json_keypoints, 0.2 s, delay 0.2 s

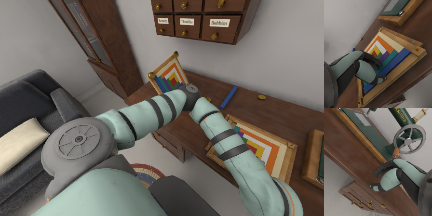R 323 -548 77, 0 0 -100, 100 0 0, 24, tips 12 21 104, 20 58 105, 5 58 105. L 383 -72 35, 0 5 -100, -100 -2 0, 25, tips 12 -21 104, 20 -59 105, 5 -58 105. Base. Head 43 41. Camera 178 48 521, 38 52 -77, 66 -73 -16
{"right": {"points": [322.9, -548.7, 197.3, 300.7, -548.5, 77.3, 345.1, -548.5, 77.3], "thumb": [12.2, 21.0, 104.2], "index": [19.9, 58.1, 105.0], "middle": [5.5, 58.0, 105.3]}, "left": {"points": [382.4, -78.1, 154.7, 360.2, -72.7, 34.8, 405.2, -71.6, 34.9], "thumb": [12.2, -20.7, 104.0], "index": [20.4, -58.5, 105.3], "middle": [5.2, -58.0, 104.8]}, "base": [0.0, 0.0, 0.000], "head": [0.752, 0.722]}

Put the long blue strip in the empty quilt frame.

{"right": {"points": [322.9, -548.9, 197.2, 300.6, -548.6, 77.2, 345.2, -548.6, 77.3], "thumb": [12.3, 21.0, 104.2], "index": [19.9, 57.4, 105.0]}, "left": {"points": [381.6, -77.6, 159.7, 359.4, -72.1, 39.8, 404.3, -71.1, 39.9], "thumb": [12.4, -20.6, 104.0], "index": [20.3, -58.6, 105.3]}, "base": [0.2, 0.0, 0.000]}
